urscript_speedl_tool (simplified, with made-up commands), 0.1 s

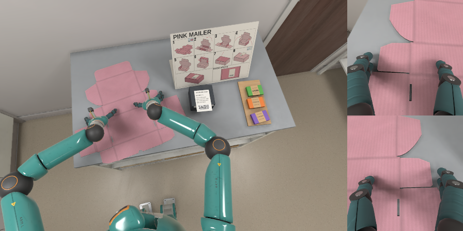R -124 973 411, -23 79 57, 93 -1 38, 126, tips 0 -75 146, 12 74 147, -12 77 146. L -365 972 317, -22 79 58, 93 -1 38, 126, tips 0 75 145, 12 -74 147, -12 -76 145. Base. Camera 1852, 1 95 31, 100 -1 0

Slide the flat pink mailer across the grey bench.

right: speedl(in_tool([-0.054, -0.002, -0.046, -0.02, 0.01, 0.01]), a=5)
right: rq_move(0)
right: set_thumb([0.000, 0.000, 0.000])
right: set_index([0.000, 0.000, 0.000])
right: set_middle([0.000, -0.014, -0.004])
left: speedl(in_tool([-0.038, 0.000, -0.032, -0.03, -0.06, 0.09]), a=5)
left: rq_move(0)
left: set_thumb([0.000, 0.000, 0.000])
left: set_index([0.000, 0.000, 0.000])
left: set_middle([0.000, 0.017, 0.004])
set_base([0.000, 0.000, 0.00])
